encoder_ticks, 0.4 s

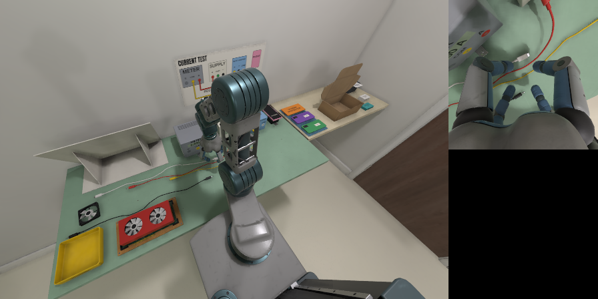R joints 15 -19 0 143 6 36 173, 465 -54 76, 3 -9 -100, -99 -13 -1, 58, tips 0 -39 157, 38 0 157, 0 38 158, -38 0 157. Torso joints 591. Base. Head -28 51. Camera 7 129 736, 55 -29 -78, -46 -89 0
2215,1828,2052,3674,2122,2452,4020,58,0,-39,157,38,0,157,0,38,158,-38,0,157,591,0,0,2048,1734,2633

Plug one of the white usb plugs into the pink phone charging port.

2009,2233,2102,3648,2067,2435,4026,57,0,-39,157,39,0,157,0,38,158,-38,0,158,591,0,0,2048,1735,2633
